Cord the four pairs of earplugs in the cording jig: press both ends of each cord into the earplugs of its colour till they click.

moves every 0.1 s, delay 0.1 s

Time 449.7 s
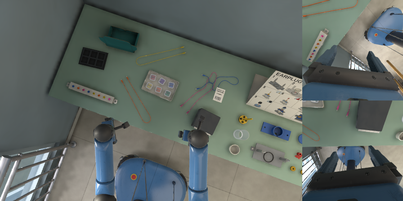C584 R550810240500600502598500482094e552766160 L454810246502600502516502401094e452774168

hold
R501501497501501500500 L500499501500502501500
R502502492502501500500 L500499503501506501495
R505504482505502500500 L499498507502514502500
R508505472508504500500 L499497512502521504496
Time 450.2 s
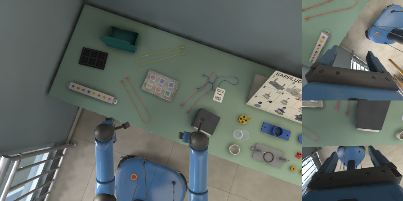C584 R551811238500600503598501481094e552767158 L454810247501600503512503401089e452774169

R510506462510505499500 L500495516503528506500
R512505456511505499500 L500494518503533508495
R512503453512504499500 L499494519503535509500
R512502452512504499500 L499494520502535509495
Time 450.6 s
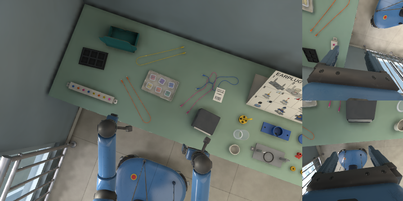C584 R556813220502598520597504474094e553774135 L454808255493599508465505407080e453774173

R511500452511504499500 L500493521501535509500
R511498452511504499500 L500493521501536510496
R510496451510505499500 L500494521501536510500
R509494451509505499500 L500494520500535511495
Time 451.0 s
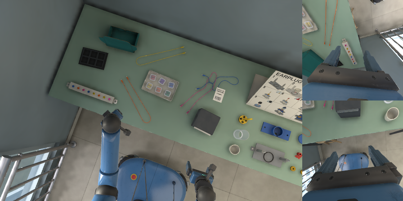C584 R561812199505593537595507469094e552773103 L454805264485598516421498439071e454773178

R508492455508505499500 L499493520499535512500
R506491460507504499500 L500492521499535512496
R504492470505502499500 L501493521499535513500
R503495481503501499500 L501493521499534514495
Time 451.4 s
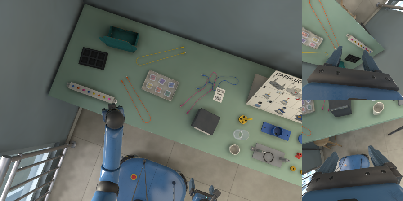C584 R564808180509588547593510464094e545763076 L454802273479595525402482488062e455771183

R502497491501501499500 L500493521498534514500
L501492521497534514496
R500500500 L502492521497533515500
L502493521497533516497
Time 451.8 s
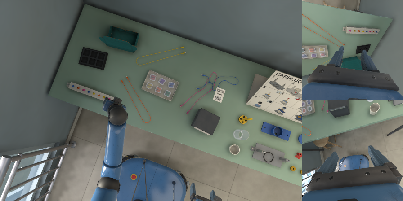C584 R564807176510587548593510463094e542758070 L454799283474590534416462538053e457770187

L501492521497533517500
L501491520497532517500
L502491519497532518500
L502491520496532518500
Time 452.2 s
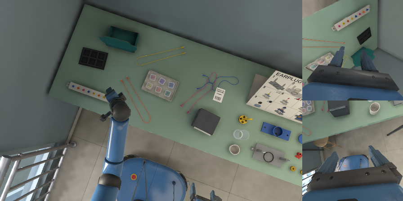C584 R564807176510587548593510463094e542758069 L455795292471585544456448573050e458769191

L502491520496531519500
L502492520496531520500
L503491520496531520500
L503490520496530521500
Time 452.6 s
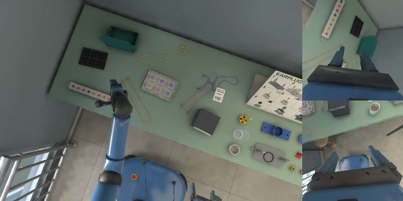C584 R564807176510587548593510463094e542758069 L456792301470579553511448585050e459767194

L503491520496530521500
L503491520496530522500
L503491520496529523500
L504491520497528523500
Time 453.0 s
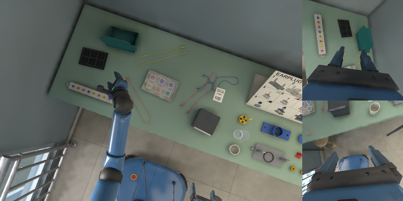C584 R564807176510587548593510463094e542758070 L457788310471573562563466570050e460766197

L504491518497526522500
L503492516497523520500
L502493512498518515500
L501495507499511510500
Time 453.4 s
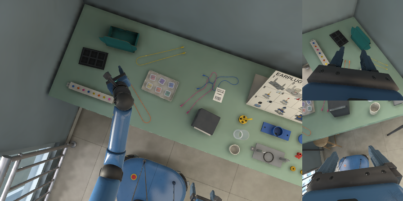C584 R564807176510587548593510463094e542758070 L459784318473567569591493542050e460764201

L501498504500506506500
hold
hold
hold
R500501500 L500501499
